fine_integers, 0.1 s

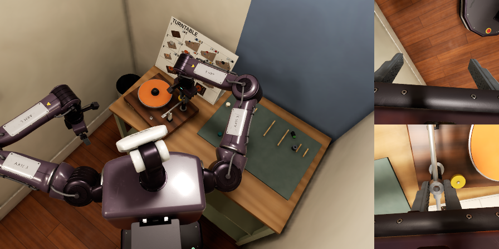R 554 -152 147, 0 0 -100, 78 63 0, 23. L 384 302 188, 0 0 -100, -94 -34 0, 110. Base. Camera -188 -26 1293, 46 -10 -88, -9 -99 6
55446,-15200,14692,13572,28325,-25,2274,38429,30191,18806,25738,-17998,34,11000,0,0,0

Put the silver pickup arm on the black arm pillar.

55451,-15160,14133,13567,28330,-9,1318,38418,30183,18806,25744,-18001,35,11000,-8,14,3
